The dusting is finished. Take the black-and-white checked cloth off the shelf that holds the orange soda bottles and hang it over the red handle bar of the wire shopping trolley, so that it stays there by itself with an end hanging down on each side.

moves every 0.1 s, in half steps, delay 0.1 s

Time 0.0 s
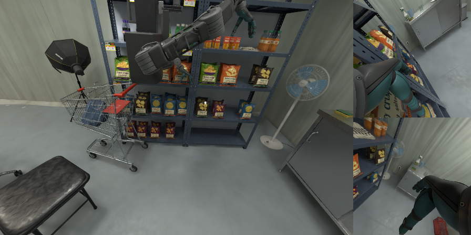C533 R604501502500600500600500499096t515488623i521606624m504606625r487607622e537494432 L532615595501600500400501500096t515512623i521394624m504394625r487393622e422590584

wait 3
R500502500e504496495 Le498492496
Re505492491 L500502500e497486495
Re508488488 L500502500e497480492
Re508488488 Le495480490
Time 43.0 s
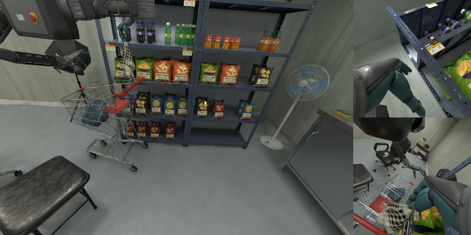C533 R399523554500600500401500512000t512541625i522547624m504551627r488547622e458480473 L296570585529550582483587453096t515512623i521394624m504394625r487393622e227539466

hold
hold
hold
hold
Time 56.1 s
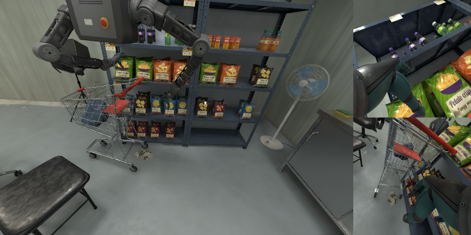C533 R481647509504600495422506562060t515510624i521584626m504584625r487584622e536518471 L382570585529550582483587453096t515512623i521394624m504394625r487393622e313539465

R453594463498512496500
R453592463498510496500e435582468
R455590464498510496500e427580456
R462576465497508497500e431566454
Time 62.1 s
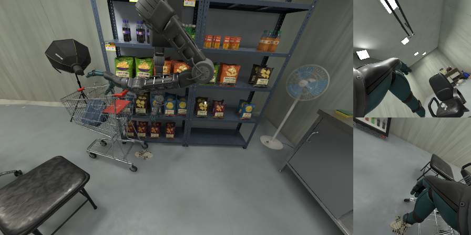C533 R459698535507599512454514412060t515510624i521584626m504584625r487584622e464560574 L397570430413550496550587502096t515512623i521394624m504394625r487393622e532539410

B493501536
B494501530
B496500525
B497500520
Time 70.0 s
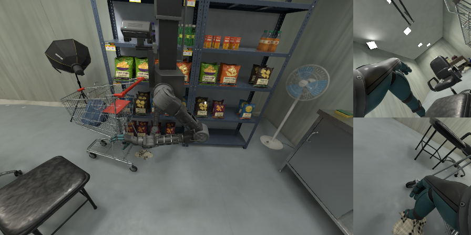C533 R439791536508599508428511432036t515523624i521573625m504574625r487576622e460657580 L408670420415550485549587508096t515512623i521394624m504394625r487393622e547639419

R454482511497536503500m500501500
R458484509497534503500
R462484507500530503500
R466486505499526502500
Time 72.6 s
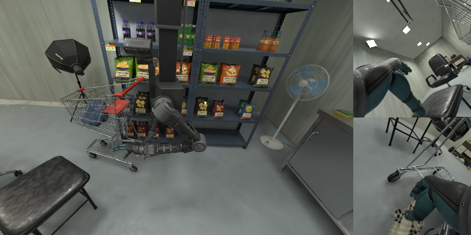C533 R424808539507600502406508466043t515518624i521576625m504575625r487576622e461677581 L408693420415550485549587508096t515512623i521394624m504394625r487393622e546661418

R500544500e500544500 L500544500e500544500
R501544498e500544500 L500544500e500544500
R500542500e500544503 L500542500e502544501
R500544500e502544501 L500544500e502546501
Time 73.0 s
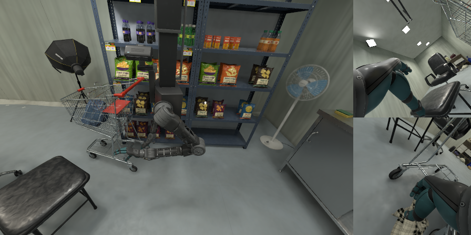C533 R424817539507600502406507466043t515518624i521576625m504575625r487576622e461686581 L408702420415550485549587508096t515512623i521394624m504394625r487393622e546670418

R500544500e502544501 L500544500e502544501
R500544500e500544500 L500544500e500544500
R500546500e498544499 L500546500e500544500
R500546500e498544499 L500546500e500544500
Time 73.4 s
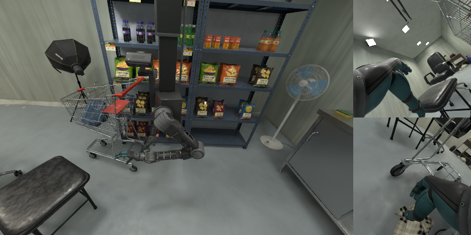C533 R424826539507600502406508466043t515518624i521576625m504575625r487576622e461695582 L408711420415550485549587508096t515512623i521394624m504394625r487393622e546679418

R500544500e500544500 L500544500e500544500
R500542500e500542503 L500540500e500544500
R502542501e500544503 L500542500e500544500
R500538500e500542506 L500540500e502544501
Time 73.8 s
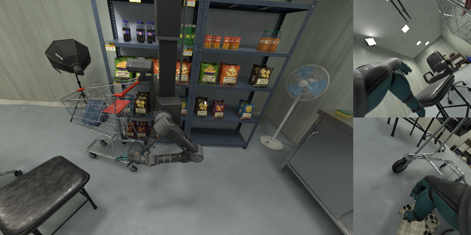C533 R424835539507600502406507466043t515518624i521576625m504575625r487576622e461704582 L408720420415550485549587508096t515512623i521394624m504394625r487393622e546688418

R500530500e501536514 L500532500e505540504
R500520500e499524510 L500520500e503526503
R500510503e499512504 Le502512501
Re500502497
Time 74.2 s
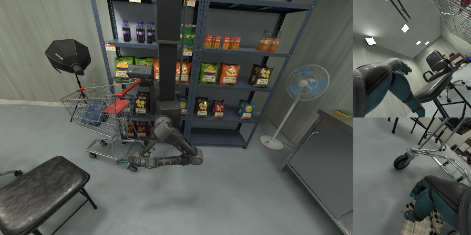C533 R424841539507600503406508466043t515518624i521576625m504575625r487576622e461711584 L408726420415550485549587508096t515512623i521394624m504394625r487393622e547695419

hold
hold
hold
hold
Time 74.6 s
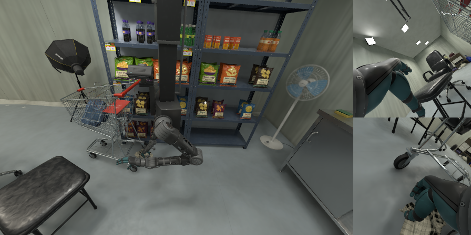C533 R424842539507600502406507466043t515518624i521576625m504575625r487576622e461711583 L408726420415550485549587508096t515512623i521394624m504394625r487393622e547695419

R495514503
R490528505501502498500
R485546505
R485554505501502498500
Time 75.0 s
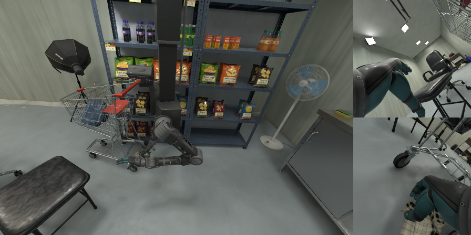C533 R423844540507600503406508466043t515518624i521576625m504575625r487576622e460713581 L408726420415550485549587508096t515512623i521394624m504394625r487393622e547695419

R489556504
R499552502501500498500
R504542501
R499526502
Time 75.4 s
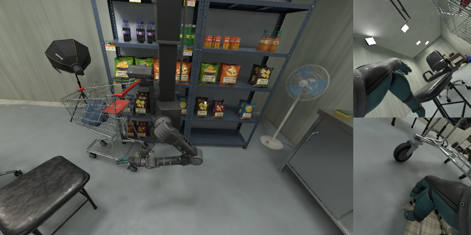C533 R421855540508600503406509467043t515518624i521576625m504575625r487576622e456718564 L408726420415550484549587508096t515512623i521394624m504394625r487393622e547695419

R500514503
Ri500505503m500507503e498506469
Ri500508503m499508503
Ri500510504m499510504r500503501
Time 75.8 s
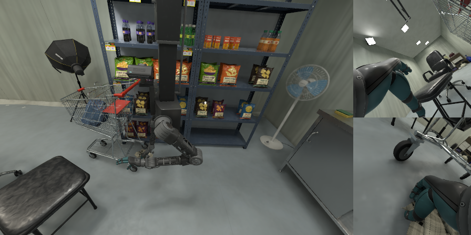C533 R419857540506600502406506466035t515518624i521568622m504569623r488574621e453720552 L408726420415550484549587508096t515512623i521394624m504394625r487393622e546695419

R513508506i500513504m499512504
Ri500515504m499513504r500503501
Ri500517504m499514504r500503500
Ri500518504m499515504r500503500
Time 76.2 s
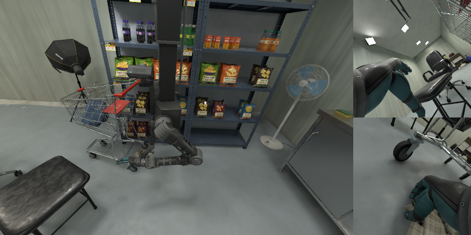C533 R419857540506600501406506466036t515518624i521567623m504569623r488575622e453720554 L408726420415550485549587508096t515512623i521394624m504394625r487393622e546695419

Rt500505500i500506503m500503503r500496500
R509506505504500495500i500501502m500499502
R505502504t500505500i500500501m500498501
R507502504504500495500t500504500i500499501m500497501r500495500
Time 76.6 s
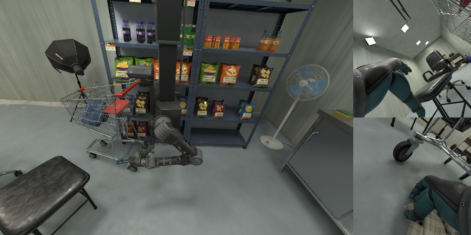C533 R419857540505600501406505466032t515521624i521566624m504569624r488573622e454720555 L408727420415550485549587508096t515512623i521394624m504394625r487393622e547696419

Rt500504500i500499501m500497501r500495500
Rt500504500i500498501r500495500
Rt500504500i500497500m500496500r500495500
Rt500504500i500497500m500495500r500495500
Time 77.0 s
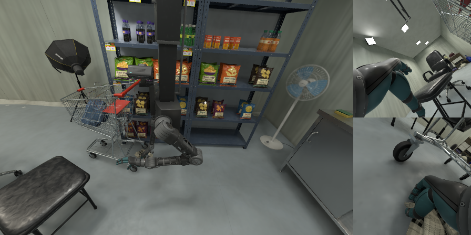C533 R418857539506600502406506466025t515526624i521564625m504566625r488567622e454720557 L408726420415550485549587508096t515512623i521394624m504394625r487393622e547696419

Rt500504500i500497500r500495500
Rt499504500m500496500r500495500
Rt499504500i500496500m500495500r500495500
Rt500504500i500495500r500494500
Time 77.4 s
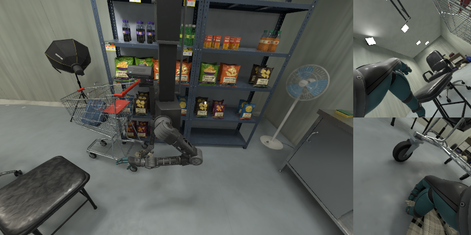C533 R418857539506600502406506466017t515530624i521563625m504562625r488561622e454720557 L408726420415550485549587508096t515512623i521394624m504394625r487393622e547695419

R513504506t500504500m500495500r500494500
Rt500504500i500494500m500495500r500494500
R518504507t500504500i500494499m500495500r500494500
R525498505t500504500i500493499m500495500r500494500
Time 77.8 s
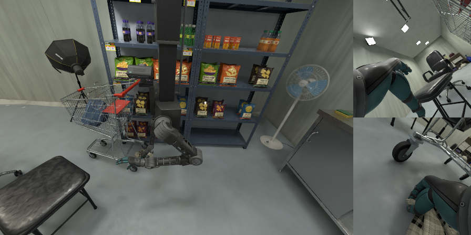C533 R418856539506600502406506466009t515535624i521561626m504556625r488554622e453719557 L408726420414549485549587508096t515512623i521394624m504394625r487393622e547695419

R526486506t500504500i500491499m500495500r500494499
R520476504t500504500m500495500
R506470505t500505500i500495500m500495500
R499480502t500506500i499494499
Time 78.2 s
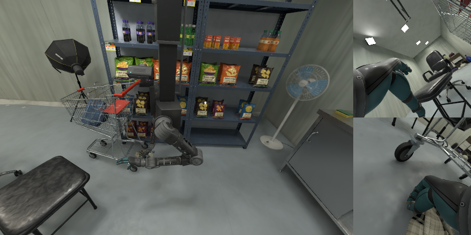C533 R422854540507600503406508466000t515538625i522553626m504550626r487547621e457718566 L409726420415550485549587508096t515512623i521394624m504394625r487393622e547696419

R494490498t500507499i499494498
Rt500509497i499494498m500496498
Rt502521492i499487495m501492496
Rt503531486i498481492m501489494
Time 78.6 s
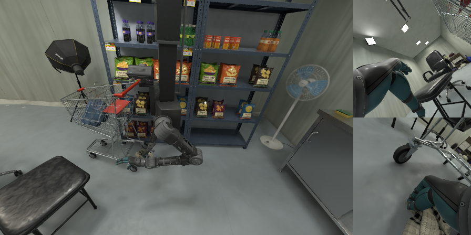C533 R421851540507600503406508466000t515538626i521553626m504549627r487547621e460717571 L408726420415550485549587508096t515512623i521394624m504394625r487393622e547695419

Rt504534484i497480491m501489494
hold
R499500502
hold
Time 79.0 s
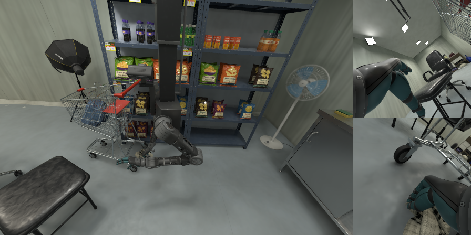C533 R422851540507600503406508466000t515540625i523552626m503548626r487547621e460717571 L408726420415550485549587508096t515512623i521394624m504394625r487393622e547695419

hold
Ri496480491
hold
Rt504533484
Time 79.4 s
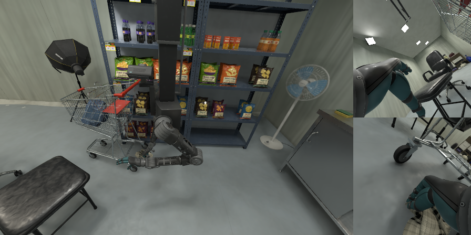C533 R422851540507600503406508466000t515540625i522551626m503547626r487547621e460717571 L408726420415550485549587508096t515512623i521394624m504394625r487393622e547695419

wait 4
R500496500e496496499 L500496500
R500490500e496488499 L500488500e500488500
R499480502e498480499 L500480500e500480500
R500474500e501474498 L500474500e500474500
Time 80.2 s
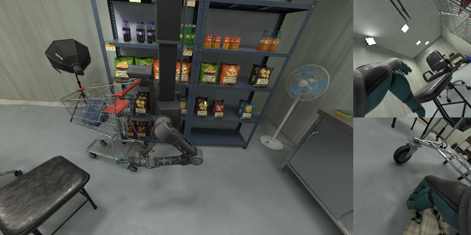C533 R422850540507600503406508466000t515540625i522551626m503547626r487547621e459715571 L408725420415550485549587508096t515512623i521394624m504394625r487393622e547693419

R501468498e500468500 L500468500e500468500
R501462498e500462500 L500462500e500462500
R500454500e502456504 L500456500e502456501
R500448500e505452510 L500450500e502452501
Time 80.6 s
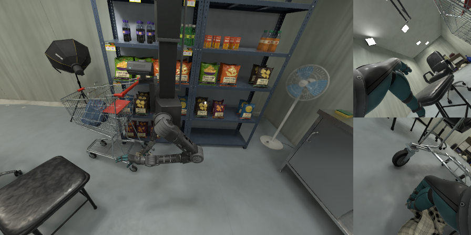C533 R422844540507600503406508466000t515540625i522551626m503547626r487547621e459710571 L408719420415550485549587508096t515512623i521394624m504394625r487393622e547688419

R500444500e507450514 L500446500e503452503
R500448500e505452510 L500448500e502452501
R502452501e502454504 L500452500e502454501
R500456500e500456500 L500456500e500456500
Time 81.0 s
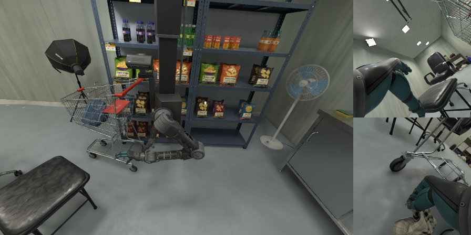C533 R422834540507600503406508466000t515540625i522551626m503547626r487547621e461700573 L408708420415550485549587508096t515512623i521394624m504394625r487393622e547679419

R500456500e500456500 L500456500e500456500
R498456499e500456500 L500456500e500456500
R500454500e502456501 L500456500e500456500
R500456500e500456497 L500458500e500456500
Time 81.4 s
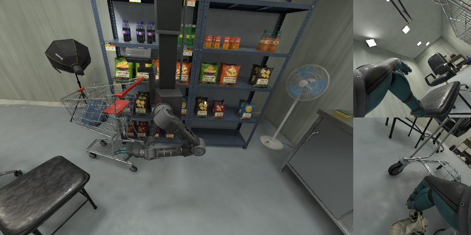C533 R422825540507600503406508466000t515540625i522551626m503547626r487547621e461691573 L408699420415550485549587508096t515512623i521394624m504394625r487393622e547670419

R500456500e498454499 L500456500e500454500
R498456499e497456497 L500456500e498456499
R500454500e502454501 L500454500e500454500
R500456500e500456500 L500456500e500454500
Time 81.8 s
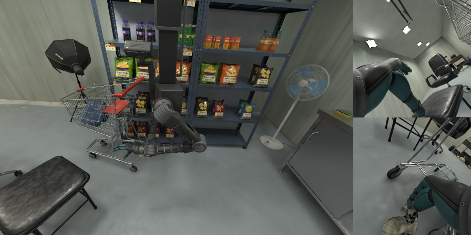C533 R422816540507600503406508466000t515540625i522551626m503547626r487547621e460682573 L408690420415550485549587508096t515512623i521394624m504394625r487393622e547661419

R502456501e500456500 L500456500e500456500
R500454500e500456503 L500454500e500456500
R500454500e503454503 L500454500e500456500
R500456500e500456500 L500456500e500456500
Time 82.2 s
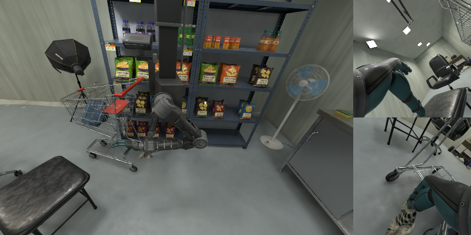C533 R422806540507600503406508466000t515540625i522551626m503547626r487547621e461673573 L408681420415550485549587508096t515512623i521394624m504394625r487393622e547652419

R500458500e500456497 L500458500e500456500
R498456499e498456499 L500458500e498456499
R498456499e498456496 L500458500e498456499
R500454500e500454500 L500454500e500454500
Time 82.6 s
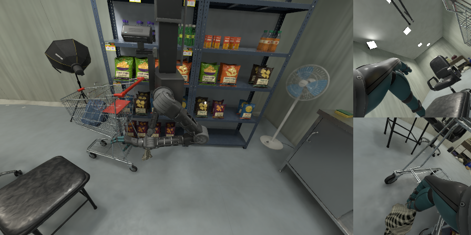C533 R422798540507600503406508466000t515540625i522551626m503547626r487547621e461664573 L408672420415550485549587508096t515512623i521394624m504394625r487393622e547643419

R502456501e498454499 L500454500e500454500
R502454501e500454503 L500454500e500454500
R500456500e500456500 L500456500e500456500
R500454500e503456503 L500454500e500456500
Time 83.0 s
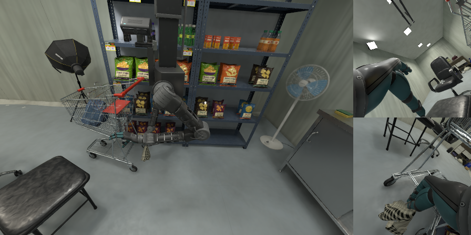C533 R422787540507600503406508466000t515540625i522551626m503547626r487547621e461652573 L408662420415550485549587508096t515512623i521394624m504394625r487393622e547631419

R500456500e500456497 L500456500e500456500
R500456500e498454499 L500456500e498454499
R498456499e498456499 L500456500e498456499
R498456499e500456500 L500456500e500456500
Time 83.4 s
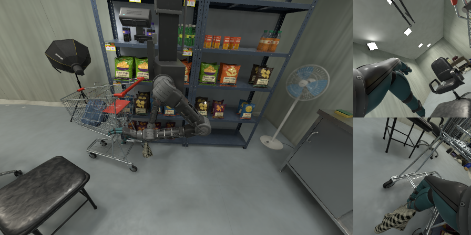C533 R422780540507600503406508466000t515540625i522551626m503547626r487547621e461646573 L408654420415550485549587508096t515512623i521394624m504394625r487393622e547625419

R502456501e500456500 L500456500e500456500
R502456501e500456500 L500456500e500456500
R500454500e502456501 L500456500e500456500
R500456500e500456500 L500456500e500456500
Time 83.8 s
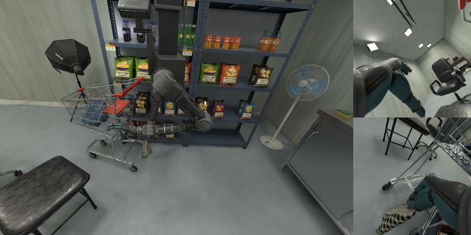C533 R422771540507600503406508466000t515540625i522551626m503547626r487547621e461637573 L408645420415550485549587508096t515512623i521394624m504394625r487393622e547616419

R500456500e500456500 L500456500e500456500
R499456502e498456499 L500458500e500456500
R500456500e498456499 L500456500e500454500
R500458500e498456496 L500456500e498456499
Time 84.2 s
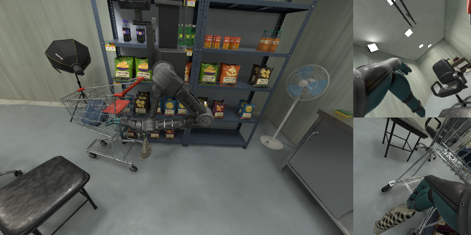C533 R422762540507600503406508466000t515540625i522551626m503547626r487547621e461628573 L408637420415550485549587508096t515512623i521394624m504394625r487393622e547607419

R498462499e495458490 L500460500e500458497
R500468500e492462482 L500468500e497460495
R501474498e493470486 L500476500e497470497
R501482498e498482493 L500484500e498480499
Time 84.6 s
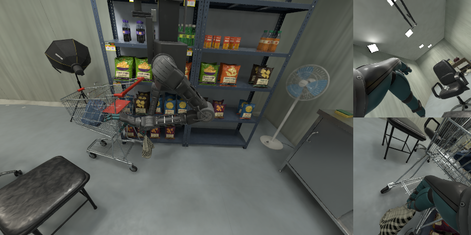C533 R422754541507600503406508466000t515540625i522551626m503547626r487547621e460619571 L408629420415550485549587508096t515512623i521394624m504394625r487393622e547598419

L500490500
R500496503
L500498500
hold
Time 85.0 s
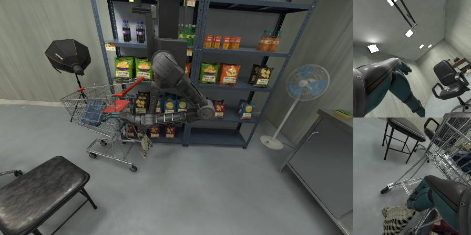C533 R422752540507600503406508466000t515540625i521551626m503547626r487547621e459617570 L408626420415550485549587508096t515512623i521394624m504394625r487393622e546596419

hold
hold
L500498500
R500492500e498492499 L500492500e500492500
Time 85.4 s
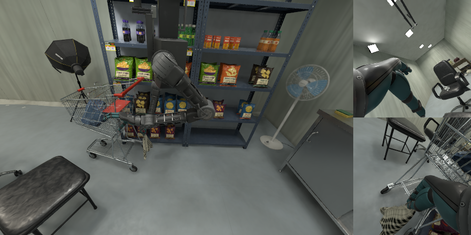C533 R422752540507600503406508466000t515540625i522551626m503547626r487547621e460617571 L408626420415550485549587508096t515512623i521394624m504394625r487393622e547596419

R500482500e498482499 L500480500e500480500
R498470499e498470499 L500470500e500468500
R498460499e502462501 L500460500e500462500
R500450500e505454510 L500450500e502454501
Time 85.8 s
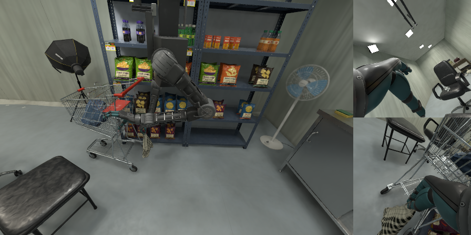C533 R422748540507600503406508466000t515540625i521551626m503547626r487547621e459614571 L408623420415550485549587508096t515512623i521394624m504394625r487393622e547592419

R502444501e508450515 L500444500e503452503
R502446501e505450512 L500448500e503452503
R500452500e502454504 L500454500e502454501
R498454499e500456500 L500456500e500456500
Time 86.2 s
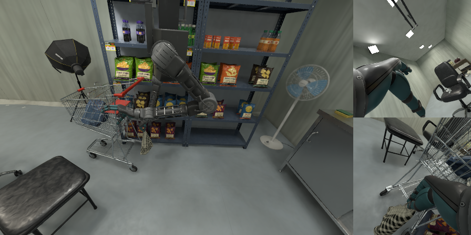C533 R422738540507600503406508466000t515540625i521551626m503547626r487547621e461604573 L408613420415550485549587508096t515512623i521394624m504394625r487393622e547583419

R498454499e500456500 L500454500e500456500
R500454500e502454501 L500452500e500454500
R502456501e498456499 L500456500e500456500
R500454500e500456500 L500456500e500456500
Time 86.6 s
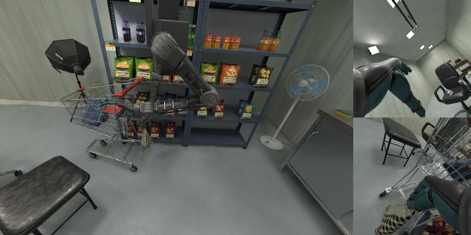C533 R422729540507600503406508466000t515540625i521551626m503547626r487547621e461595573 L408603420415550485549587508096t515512623i521394624m504394625r487393622e547574419

R500454500e502454501 L500454500e500456500
R500456500e501456498 L500454500e500456500
R500456500e500456500 L500456500e500456500
R498458499e497456497 L500458500e498456499
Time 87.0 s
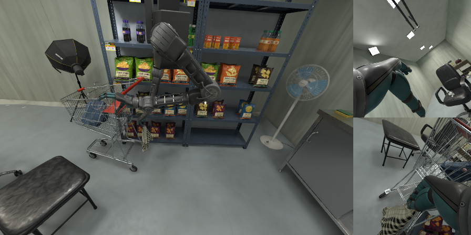C533 R422720540507600503406508466000t515540625i521551626m503547626r487547621e461586573 L408594420415550485549587508096t515512623i521394624m504394625r487393622e547565419

R499458502e497456497 L500458500e498456499
R500454500e500456500 L500456500e500456500
R500452500e503454503 L500454500e500454500
R502454501e500454500 L500454500e500454500
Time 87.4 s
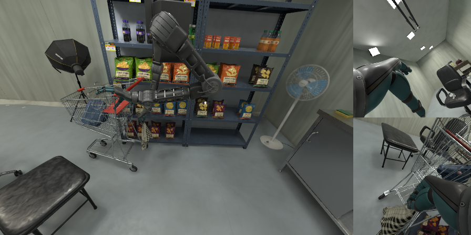C533 R422711540507600503406508466000t515540625i521551626m503547626r487547621e460577573 L408586420415550485549587508096t515512623i521394624m504394625r487393622e547556419

R500454500e500454500 L500454500e500454500
R498456499e498456499 L500456500e500456500
R500460500e498458496 L500460500e498458499
R500468500e492462485 L500468500e498460496
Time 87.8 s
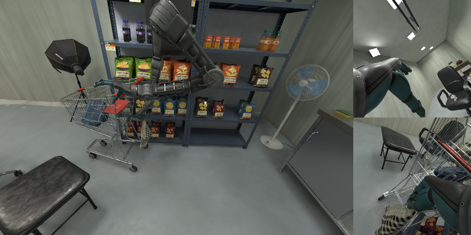C533 R422701540507600503406508466000t515540625i521551626m503547626r487547621e460566573 L408575420415550485549587508096t515512623i521394624m504394625r487393622e547545419

R500476500e492470482 L500476500e497468495
L500488500
hold
hold
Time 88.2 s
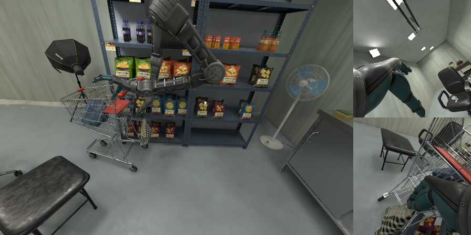C533 R422696540507600503406508466000t515540625i521551626m503547626r487547621e459562570 L408571420415550485549587508096t515512623i521394624m504394625r487393622e547540418

hold
hold
hold
B501500497
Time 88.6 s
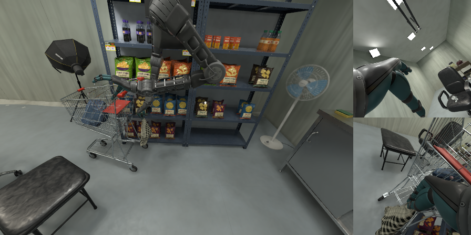C533 R422697540507600503406508466000t515540625i521551626m503547626r487547621e459562571 L408571420415550485549587508096t515512623i521394624m504394625r487393622e547541419

B502500492
B503500486
B504499481
B506499475
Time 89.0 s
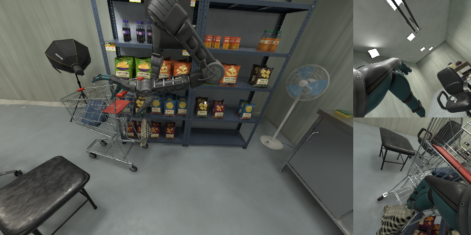C533 R422697541507600503406508468000t515540625i521551626m503547626r487547621e460562571 L406571421414550486549587507096t515512623i521394624m504394625r487393622e545540417

B508499470
B509499465
B510499460
B512499454
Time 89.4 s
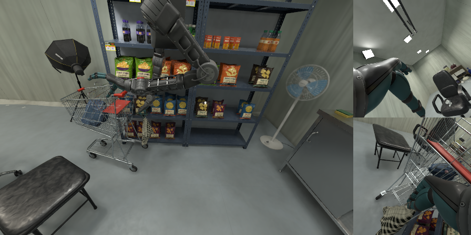C533 R424697546507600502403508476000t515540625i521551626m503547626r487547621e464562573 L399571427413550493549587503096t515512623i521394624m504394625r487393622e536540413

B515499449
B517500445
B519501440
B521501436
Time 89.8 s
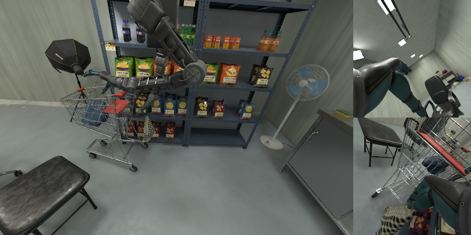C533 R427697554508600501401508489000t515540625i521551626m503547626r487547621e471562575 L386571440413550505549587496096t515512623i521394624m504394625r487393622e520541406

B524502432
B526504428
B528506425
B530508422
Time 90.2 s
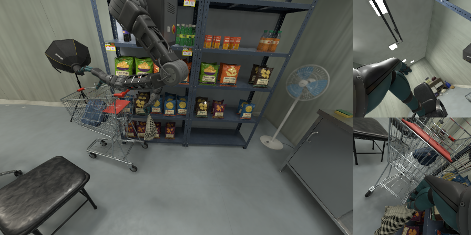C533 R432697562508600499401508508000t515541625i521551626m503547626r487547621e479562574 L370571458416550521548587487096t515512623i521394624m504394625r487393622e495541400

B532510419
B533513415
B534515413
B534518411
